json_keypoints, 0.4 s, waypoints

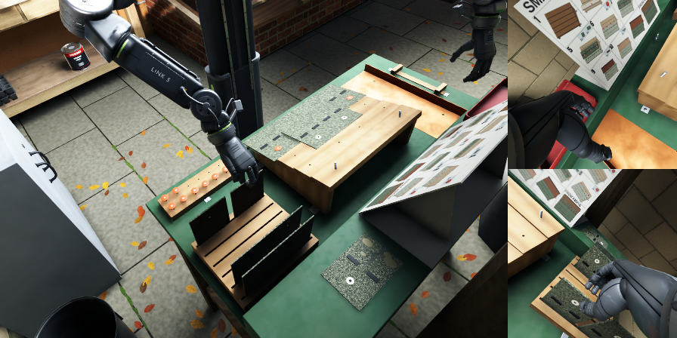R 458 -392 991, -3 0 -100, 100 0 -3, 19, tips 13 23 104, 20 55 105, 5 56 105, -8 34 55, -18 33 50. L 616 279 1037, -34 0 -94, -88 34 32, 60, tips 12 -3 105, 18 -75 105, 3 -76 105, -10 -76 102, -23 -76 91. Base. Camera 892 -677 1625, -53 38 -76, 65 75 -8
{"right": {"points": [461.2, -392.4, 1111.4, 438.3, -391.9, 992.0, 477.6, -391.8, 990.9], "thumb": [12.5, 23.5, 104.1], "index": [20.3, 55.3, 105.5], "middle": [5.2, 55.5, 105.2], "ring": [-8.5, 34.1, 55.3], "little": [-18.0, 32.5, 49.6]}, "left": {"points": [656.6, 278.6, 1149.6, 580.4, 292.8, 1049.7, 651.1, 265.4, 1023.9], "thumb": [12.4, -2.8, 104.8], "index": [17.7, -75.3, 105.3], "middle": [3.5, -75.7, 105.1], "ring": [-10.4, -76.4, 102.1], "little": [-22.8, -76.5, 91.2]}, "base": [0.0, 0.0, 0.000]}

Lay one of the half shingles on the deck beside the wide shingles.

{"right": {"points": [467.1, -391.6, 1094.3, 445.1, -391.4, 975.4, 474.8, -391.4, 973.6], "thumb": [12.6, 27.5, 104.1], "index": [20.3, 49.3, 105.5], "middle": [5.2, 50.5, 105.2], "ring": [-8.5, 34.1, 55.4], "little": [-17.5, 32.3, 48.9]}, "left": {"points": [656.9, 278.5, 1149.5, 580.6, 292.6, 1049.5, 651.2, 265.3, 1023.8], "thumb": [12.6, -3.5, 104.7], "index": [17.7, -75.5, 105.3], "middle": [3.5, -75.8, 105.2], "ring": [-10.4, -76.2, 102.1], "little": [-23.1, -77.9, 91.3]}, "base": [0.0, -0.1, 0.000]}
